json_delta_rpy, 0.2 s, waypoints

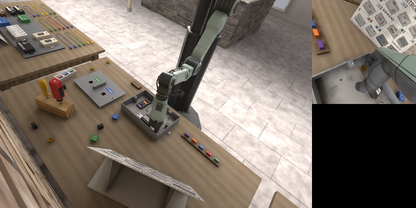R 626 -334 45, -17 3 -99, 96 -24 -17, 45, tips 20 14 149, 19 103 149, 8 53 90, -13 49 80. Base. Camera 1249 -484 835, -69 13 -71, 1 99 17

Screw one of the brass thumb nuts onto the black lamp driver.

{"arm": {"position": {"x": 1.3, "y": -0.4, "z": -0.2}, "rotation": {"roll": -0.2, "pitch": -0.5, "yaw": 0.0}, "grip": 0.37, "thumb": {"thumb_x": 0.0, "thumb_y": 4.0, "thumb_z": 0.0}, "index": {"index_x": 0.1, "index_y": -1.6, "index_z": 0.0}, "middle": {"middle_x": 0.0, "middle_y": -0.4, "middle_z": -0.4}, "ring": {"ring_x": 0.0, "ring_y": 0.2, "ring_z": -0.4}}, "base": {"forward": 0.1, "left": 0.0, "turn_left": 0.0}}
